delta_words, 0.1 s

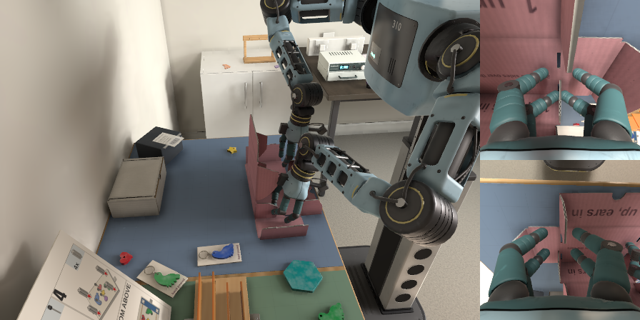R 140 628 864, -17 98 -2, 10 0 -100, 34, tips 19 -25 131, 19 25 131, -19 25 131, -19 -25 131. L 95 666 670, -35 94 -3, 10 1 -100, 34, tips 18 26 130, 19 -24 131, -19 -6 125, -19 7 125. Base. Camera 690, -1 59 81, 100 2 0

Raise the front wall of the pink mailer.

R left 1 near 1 tipaway 0 close 1t500500499i500501499m500500500r500501500 L down 10 near 1 tipright 1 open 1t500500500i500500501m500511495r500488495 B500500500
